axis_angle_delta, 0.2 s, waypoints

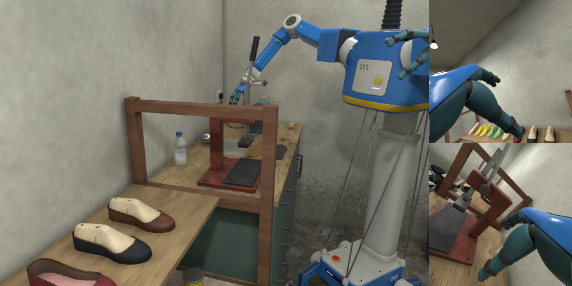R 430 -512 274, 26 15 -95, 85 44 30, 96, tips 15 -12 123, 21 106 124, 4 106 125. L 454 325 563, 65 -58 -50, -63 -4 -77, 96, tips 15 12 123, 21 -106 124, 4 -106 125. Base. Camera 1260 883 632, -42 -85 -32, -89 45 -1

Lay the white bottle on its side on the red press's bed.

right position: 0.0 0.0 0.0; rotation: -0.03 -0.84 -0.54 0.1
left position: 0.0 0.0 0.0
base: 0.0 -0.6 3.4
